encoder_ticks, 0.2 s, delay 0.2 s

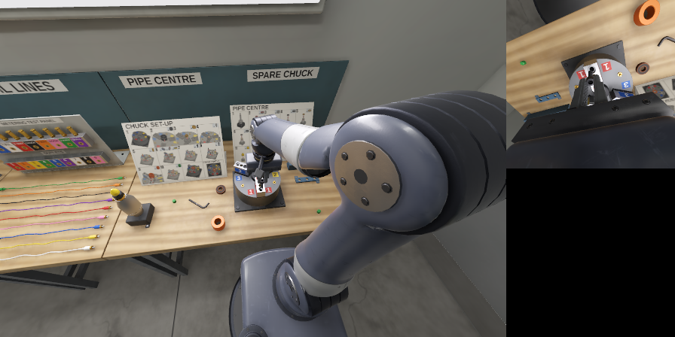R joints -14 11 105 0 64 -166, 378 81 199, -1 0 -100, 0 100 0, 14. Torso joints 538. Base. Head -5 50. Camera 17 147 699, 64 -6 -77, -9 -100 0
1887,2174,3241,2048,2781,159,14,538,0,0,2048,1990,2618

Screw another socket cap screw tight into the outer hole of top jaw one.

1879,2175,3244,2047,2777,134,0,538,0,0,2048,1990,2618
